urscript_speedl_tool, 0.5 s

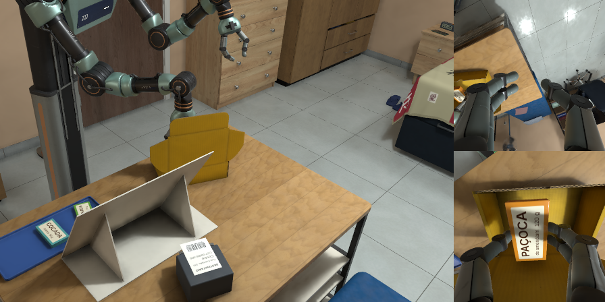R -94 846 1278, 1 100 -6, 92 1 39, 52, tips 0 -35 145, 12 34 147, -12 34 147. L 86 640 1642, 34 91 -23, 89 -24 38, 37, tips 0 28 146, 12 -26 146, -12 -26 147. Base. Camera 955, 4 56 83, 100 -7 0

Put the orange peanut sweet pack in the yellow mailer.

speedl(in_tool([-0.001, 0.028, 0.001, 0.00, 0.00, 0.00]), a=5) # right
rq_move(179) # right
set_thumb([0.000, 0.000, 0.000]) # right
set_index([0.000, 0.000, 0.000]) # right
set_middle([0.000, 0.000, 0.000]) # right
speedl(in_tool([0.001, 0.000, 0.000, 0.00, 0.00, 0.00]), a=5) # left
rq_move(181) # left
set_thumb([0.000, 0.000, 0.000]) # left
set_index([0.000, 0.000, 0.000]) # left
set_middle([0.000, 0.000, 0.000]) # left
set_base([0.000, 0.000, 0.000])
